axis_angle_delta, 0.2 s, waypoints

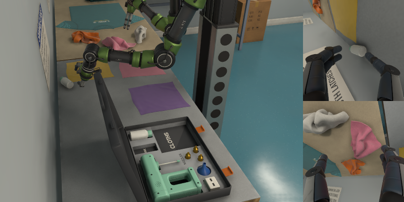R 278 -549 185, 18 -29 -94, 36 91 -21, 126, tips 0 -75 146, 12 74 147, -12 74 147. L 635 -21 90, 35 -75 -56, 7 62 -79, 56, tips 0 37 145, 12 -36 146, -12 -36 147. Base. Camera 563 1454 884, -18 -81 -56, -98 22 0

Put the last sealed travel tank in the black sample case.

right position: 0.0 0.1 0.1; rotation: 0.18 -0.69 -0.70 0.4
left position: 0.7 -0.9 -0.1; rotation: 0.73 -0.36 -0.59 12.8; gripper: 5.6; thumb: 0.0 0.0 0.0; index: 0.0 0.0 0.0; middle: 0.0 0.0 0.0
